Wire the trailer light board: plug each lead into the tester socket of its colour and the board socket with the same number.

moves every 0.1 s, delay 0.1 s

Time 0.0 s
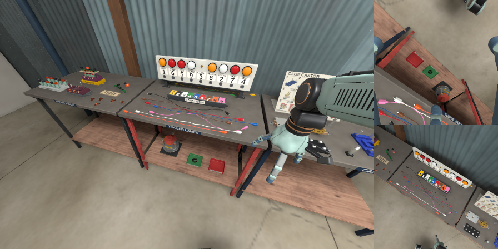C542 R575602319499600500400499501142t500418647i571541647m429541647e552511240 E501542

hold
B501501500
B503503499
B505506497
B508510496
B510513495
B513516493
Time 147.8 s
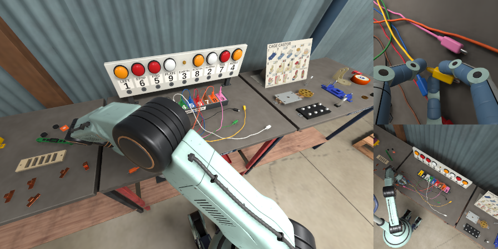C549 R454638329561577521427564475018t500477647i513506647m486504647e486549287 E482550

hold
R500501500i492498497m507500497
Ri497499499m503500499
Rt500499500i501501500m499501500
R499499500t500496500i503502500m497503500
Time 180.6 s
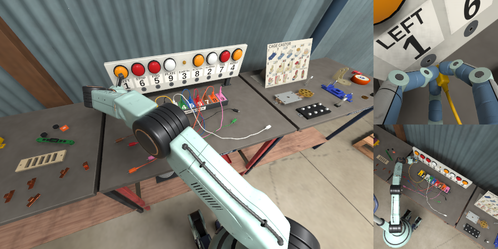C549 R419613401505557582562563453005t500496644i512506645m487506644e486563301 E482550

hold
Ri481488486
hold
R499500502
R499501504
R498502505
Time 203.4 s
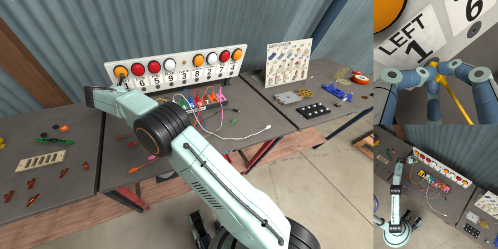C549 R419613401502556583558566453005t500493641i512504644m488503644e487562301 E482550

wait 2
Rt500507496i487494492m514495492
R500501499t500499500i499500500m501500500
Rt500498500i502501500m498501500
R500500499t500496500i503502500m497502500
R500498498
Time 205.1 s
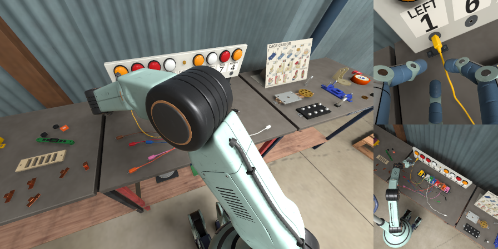C549 R424605378475558577577561479028t500478646i519511646m480511646e509530288 E482550

R523508457493474499500
R524510455492474500500
R524512455491474501500
R524512455490475501500
R524513454489475501500
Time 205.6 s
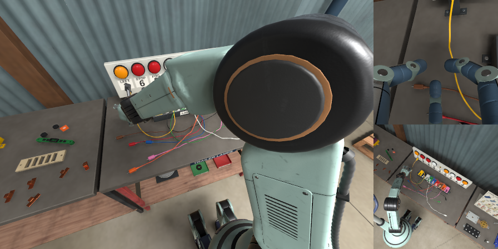C549 R436609354444566550579560509029t500478646i519511647m480511646e529517279 E482550

R524514454488476501500
R525515454486476501500
R523514456485476501500
R521514458485476500500
R517517463485478500500
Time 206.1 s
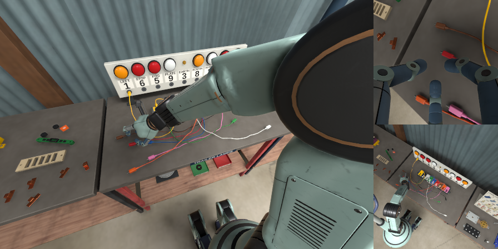C549 R449617325430571501568567529029t500478646i519511647m480511646e536514276 E482550

R514520468485480500500
R508522477487483500500
R504523484489486500500
R500522490492490500500
R498518495495494500500
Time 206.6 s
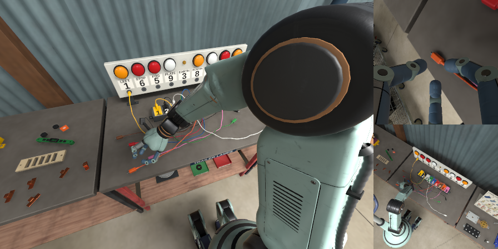C549 R454628312435568466559574533029t500478646i519511647m480511646e530521287 E482550

R498511498498497501500
hold
hold
hold
R494504498500500499500
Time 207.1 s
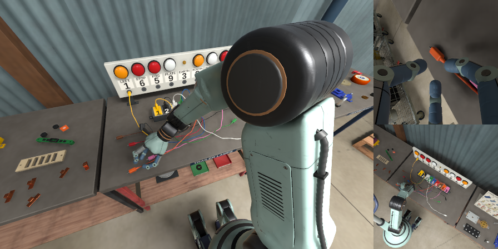C549 R453630311435566463558575533029t500478646i519511647m480511646e528523290 E482550

R488507495
R484510493
R484511493
R486510494
R489509495
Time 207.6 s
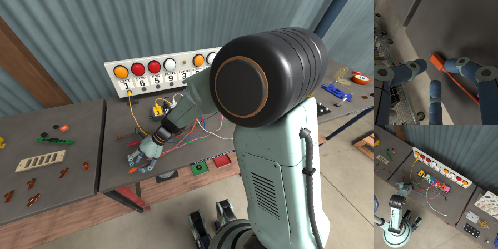C549 R446635308436567463558574533029t500478646i519511647m480511646e523525292 E482550

R493507496
R496504498
R498502499
hold
hold
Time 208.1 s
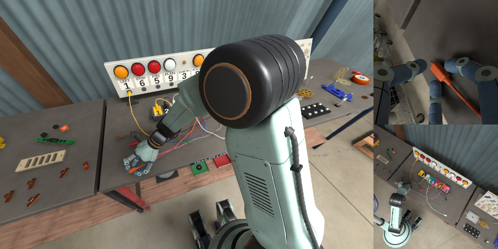C549 R444637307436567463558574533029t500478646i519511647m480511646e521527293 E482550

hold
R500501500t500511500i490494500m510495500
R500502500t500505498i493496497m507496497
R500503500t500503500i497498500m503499500
R500503501t500504500i500500501m500501500
R501503500t500502501i501501501m498502501
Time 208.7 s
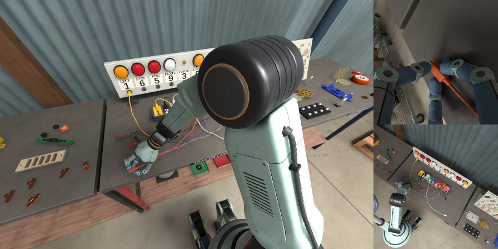C549 R444638307436567463558574533017t500484646i514508646m485508646e520527294 E482550

R500503500t500504500i501501500
Rt500504498i492497496m507497497
R500502500t500513493i481491489m518491490
R500502500t500520487i472486480m527486481
Rt500519488i471486479m528487480
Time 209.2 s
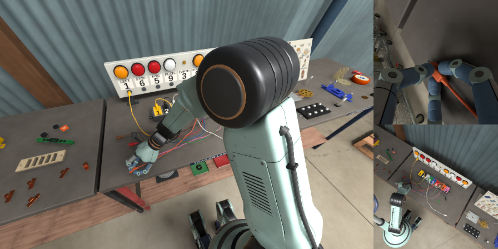C549 R444639307436567463558574533007t500491644i511504645m487504644e520528294 E482550

Ri472487479
hold
Rt500517489i472488480
hold
R500499500
R502491501500502499500
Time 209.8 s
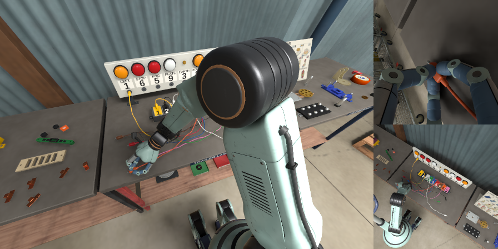C549 R444639307436567463558574533006t500492643i511503644m487503644e520528294 E482550

R504481504499504499500
R509472509497507499500i472489479m528489480
R514466516497510499500
R520464524497515499500
R525465531497519499500
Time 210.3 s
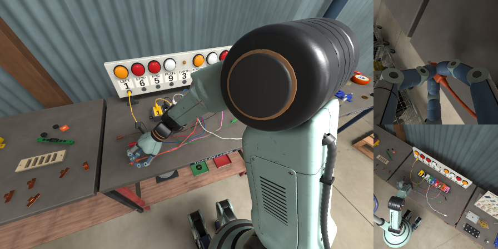C549 R450624314431567471564574519006t500492643i511503644m487504644e530520286 E482550

R528470536497521499500t500516490m528490480
R530474540497522499500
R531479542497522500500
R531482542497522501500i471489479m529490480
R532484543498522501500
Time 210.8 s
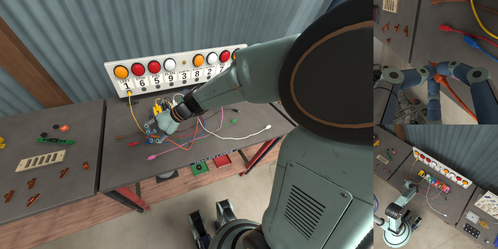C549 R465611337425566497566574488006t500492643i511503644m488504644e540514278 E482550

R532485544498522501500
R532486545498522502500t500515490
R532488545497522502500
R532491545497521503500
R532493546497521503500
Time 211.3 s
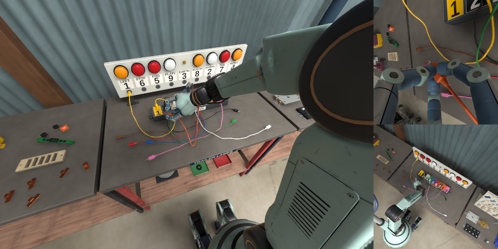C549 R483604362426563523552575459006t500492643i511503644m488504644e543514278 E482550

R533495546497520504500i471489478
R533496546496520504500m529490479
R533498546496519504500
R533500546497518505500i470490478
R532502546497518506500t500515491
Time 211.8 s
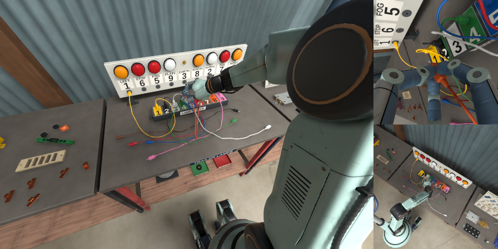C549 R501602388433560544527574439006t500492643i511504644m488504644e545518287 E482550

R531503547497518506500
R530505548497517506500m530490479
R529508549497516507500
R523511546497514507500t500514491
R518513543498513506500
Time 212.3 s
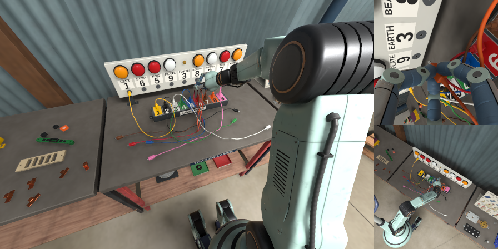C549 R517606416442556559496571430005t500492644i511504644m488504644e549527302 E482550

R511515537499510505500t500518488i472486479m528487480
R505515532499508505500
R501514524499505504500
R498511516499503502500
R498507508500502501500
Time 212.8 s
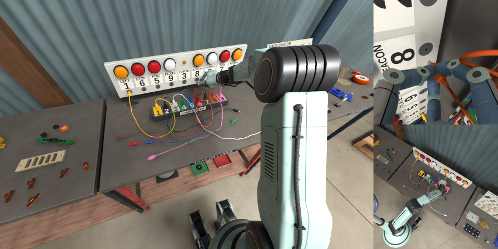C549 R519612429445554564484568429005t500493643i511503644m487504644e550536313 E482550

hold
hold
hold
R499500504499499500500
R498500507499498500500
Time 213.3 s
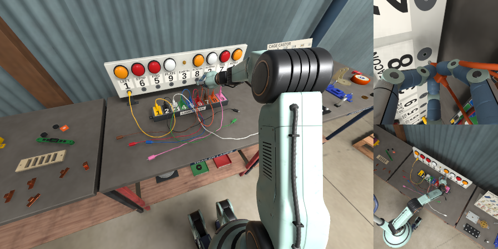C549 R519612431445554564484568429005t500493643i511503644m487504644e550538315 E482550

R498500509499498499500
R498500508499498499500
R498501507
R498500506
R497500506
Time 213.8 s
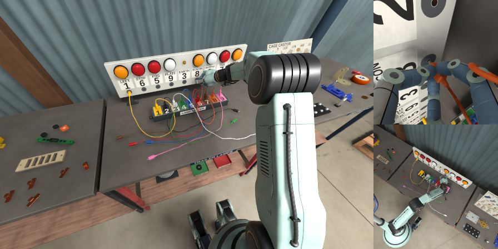C549 R517613435444555562486567427005t500493643i511503644m487504644e550541318 E482550

R497500506
R497500508
R496500509
R496501510
R495501510
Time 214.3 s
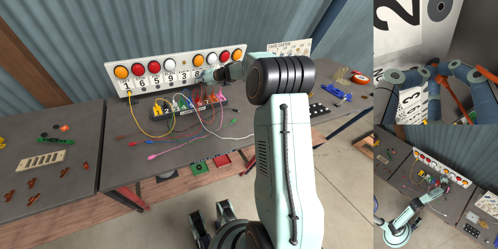C549 R517612437444556561486567427005t500494643i511505645m487505644e549543320 E482550

R496501509
Rt500515490
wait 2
R497501504
R498502501
R499502499
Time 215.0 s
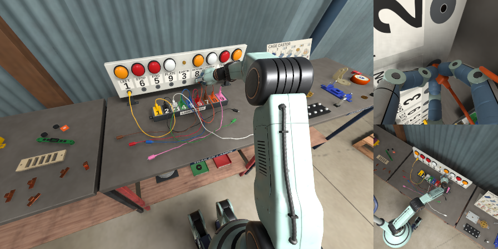C549 R517612437444556561486567427004t500495643i511505645m488505644e549543319 E482550

R500501497
R500501497t500516489
hold
hold
hold
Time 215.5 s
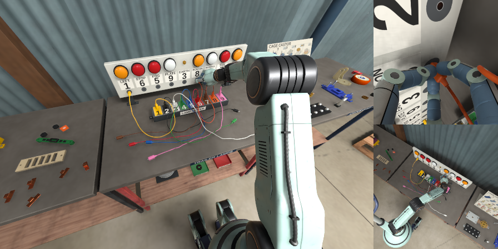C549 R517613436444555562486567427005t500493644i511503645m487503644e550542318 E482550

R499501499t500510493i479491486m521492487
R500500499t500496500i495500497m506501497
R500499498t500486503i507507502m494507502
R501498498t500485503i509509502m493508502
R503497497i509509502m492509502
R506493494500501500500t500495501i505505501m496504501
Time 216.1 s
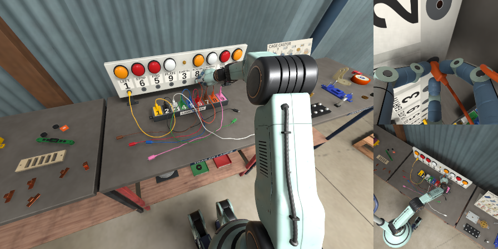C549 R518612435444555562486567427027t500478646i519511647m481511646e550541318 E482550

R509488490500503500500i501501500m499501500
R516483482499507499500
R523479475498510498500t500501500
R530479468498513497500i500499500
R535483463498517497500i500499500
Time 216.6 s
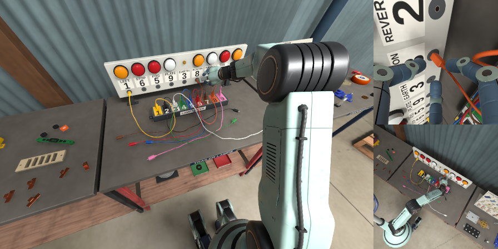C549 R526604426453557567479567429030t500477647i520512647m480512647e550528304 E482550

R538487460498520496500
R540492459497521495500
R540497460497521495500
R540500460497522494500
R540504459497522493500
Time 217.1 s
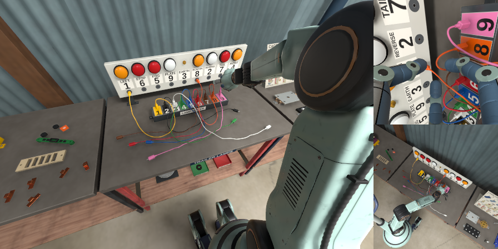C549 R548599405484562577459567438030t500478647i520511647m480512646e549515282 E482550

R540507459497522493500
R541513460496522493500
R540517461495521493500
R539520462494521493500
R539522463494521493500
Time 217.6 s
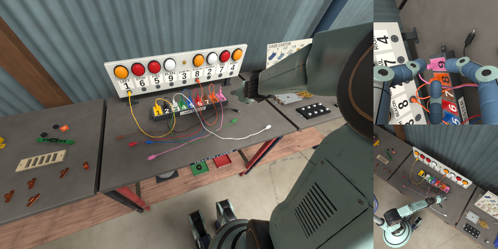C549 R573605382525567570444569454030t500478647i520511647m480512646e547511270 E482550

R538525464492520492500
R537526466492519492500
R534529470492518492500
R530531475492517492500
R524531483493514493500
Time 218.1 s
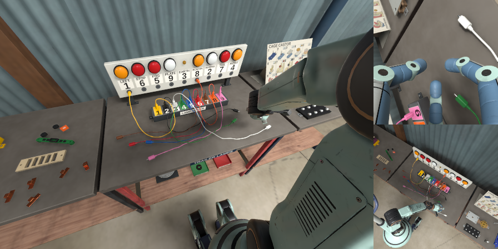C549 R592618365553569550440572464030t500478647i520511647m480512646e548513276 E482550

R518529490495510494500
R513525495497506496500
R507519499498504497500
R503511500
hold
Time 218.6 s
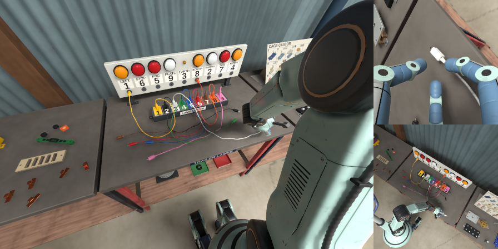C549 R600630361564567536442574467030t500478647i520511647m480512646e549518289 E482550

hold
hold
R506504503
R512508507
R516510509
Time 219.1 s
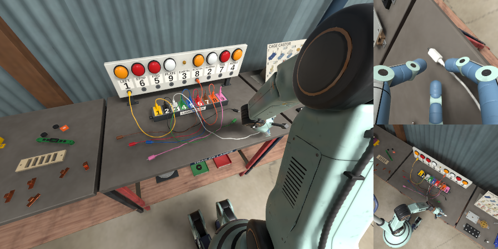C549 R601632361565567536442574467030t500478647i520511647m480512646e551519291 E482550

R516510509500499500500
R514511507
R510510506
R507507504
R504504503
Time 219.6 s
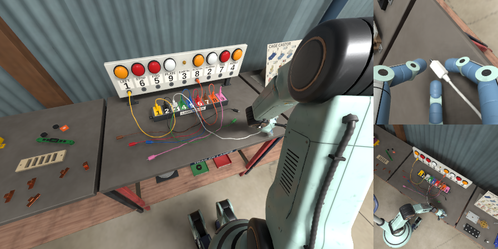C549 R609638366564567537442574466030t500478647i520511647m480512646e554523297 E482550

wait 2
R500500500
hold
Rt500506500i495497500m505497500
R500501500t500512500i490494500m510494500
R500502500t500508500i492496500m508496500
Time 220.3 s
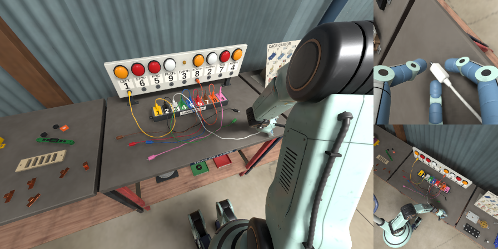C549 R609638366564567537442574466024t500481647i518510647m482510647e554524298 E482550

R500503500t500507497i491495496m509495496
R500503500t500513492i481490488m518490488
R500503500t500519488i474486480m525486481
R500503500t500518488i471486477m529486478
Ri471487478
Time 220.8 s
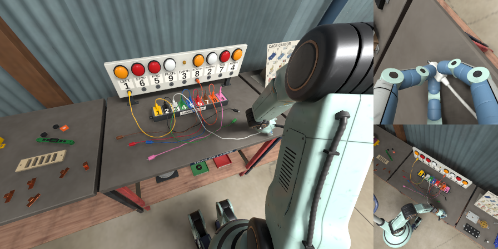C549 R609639366565567537442574467005t500493643i512503645m488503644e554524299 E482550

R500503500t500516490i471488479m528488480
hold
R500503500500500501500
hold
hold
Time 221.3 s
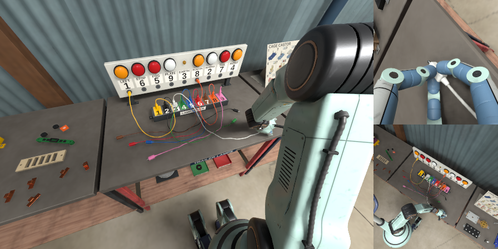C549 R609639366564567537442574467005t500493643i512503645m488503644e555524299 E482550

R498492500499499500500
R494481500498497499500
R488469502497494498500
R480463505497491498500i471489478m529489479
R470462510497487497500
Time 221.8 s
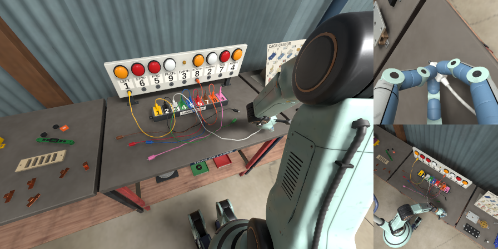C549 R602626368562566542448575458005t500494643i512503645m488504644e551519290 E482550

R461463515497483496500
R456467519498481496500
R453472521499480496500
R450477522499479496500
R449481523499479495500t500514491i470490478m529489479
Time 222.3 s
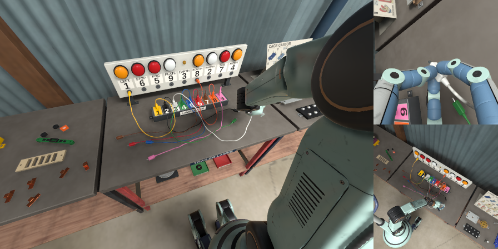C549 R580611377551564558470576442004t500494642i512503645m488504644e546513277 E482550

R448483524499479494500
R448485524499479494500
R448488524499480494500
R447490524499480494500
R446494524499480493500
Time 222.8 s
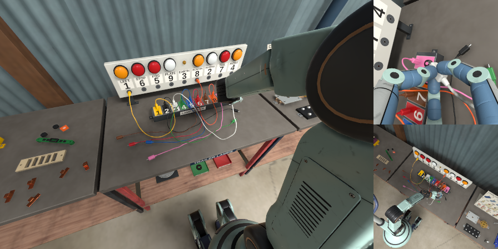C549 R548603391531560573506576435004t500494642i512503645m488504644e544514277 E482550

R446496525499481493500
R446499525500481493500
R446501526500481492500
R448504526500482492500i469490478m530490478
R448507528500483492500
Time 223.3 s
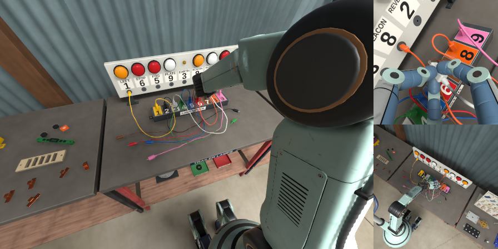C549 R521603404516558580536572441004t500494642i512503645m488504644e537519287 E482550

R453511529501485492500
R460513529501487493500
R469515528501490494500t500513492i469490477
R478516525501493495500t500516490i471487479m528487480
R486515520501495496500
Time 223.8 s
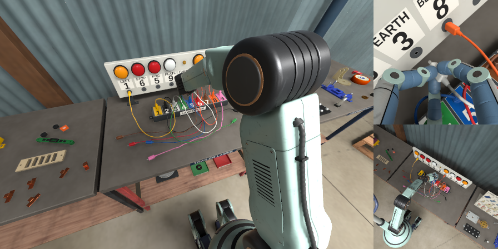C549 R500610418506556583557566451004t500494643i512503645m488504644e529529301 E482550

R492512515i471487478m528487479
R496506509500499499500
R499502503500499500500
hold
hold
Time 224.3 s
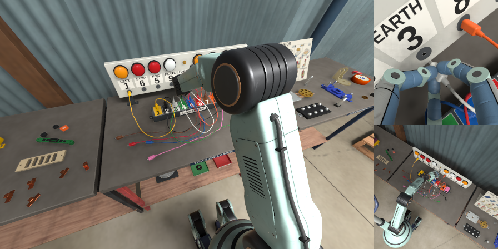C549 R498613422504556583559565453004t500494643i512503645m488504645e527533304 E482550

hold
R499500504
R497499507
R497499508501501500500
R497499507
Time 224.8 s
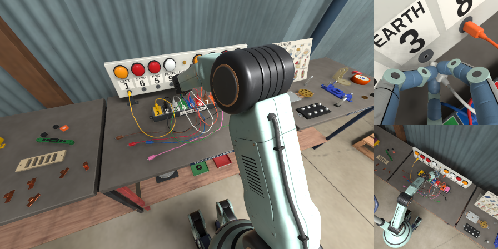C549 R497613425505555583559566453004t500494643i512503645m488504645e527534306 E482550

R497499507
R498500507
R498500507
R498500507
R497501508
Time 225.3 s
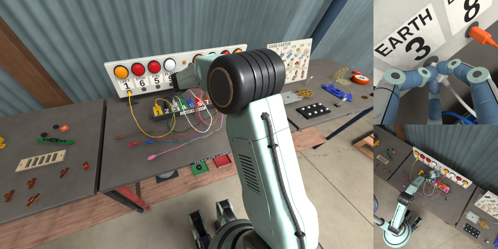C549 R496612428505555583559566453004t500495642i512504645m488504645e526536308 E482550

R497501509
R497501510
R497502510
R498501510
R498502509
